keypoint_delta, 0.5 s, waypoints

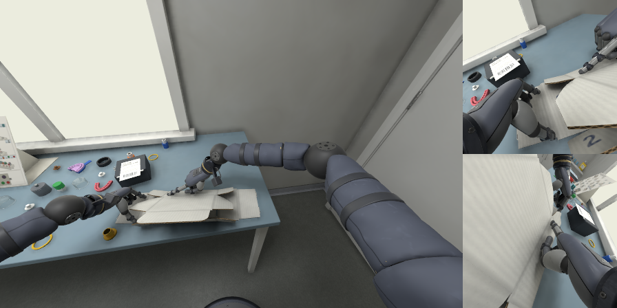R -140 541 383, 1 100 -1, -99 1 -11, 0, tips 29 84 75, 30 153 83, 5 41 64, -10 37 59, -21 38 55. L -358 537 323, 31 95 5, 11 2 -99, 61, tips 15 7 124, 18 -95 127, 6 -45 63, -10 -43 56, -22 -42 51. Base. Camera 551, 0 64 76, 100 0 0

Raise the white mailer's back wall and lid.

R550479522513499503513501502t503500513i497488516m500500500r500500500l500500500 L499524499499499512501501483t501478502i498510501m500500500r500500500l500500500 B500500501
